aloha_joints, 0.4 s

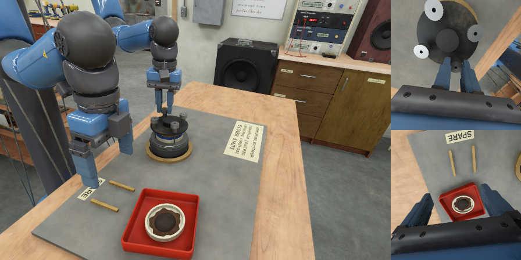R joints 25 10 103 0 -113 -16, 450 -386 1005, 0 0 -100, 16 99 0, 94. L joints -38 23 81 0 -105 135, 467 -89 989, 0 0 -100, -99 -12 0, 22. Torso joints 825. Base. Camera 655 -673 1287, -12 84 -52, 98 18 7
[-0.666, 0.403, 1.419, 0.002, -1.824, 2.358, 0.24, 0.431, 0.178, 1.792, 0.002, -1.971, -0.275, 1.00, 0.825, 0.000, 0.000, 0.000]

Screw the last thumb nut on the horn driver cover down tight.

[-0.664, 0.405, 1.414, 0.000, -1.823, 1.404, 0.00, 0.430, 0.179, 1.791, 0.001, -1.971, -0.274, 1.00, 0.825, 0.000, 0.000, 0.000]
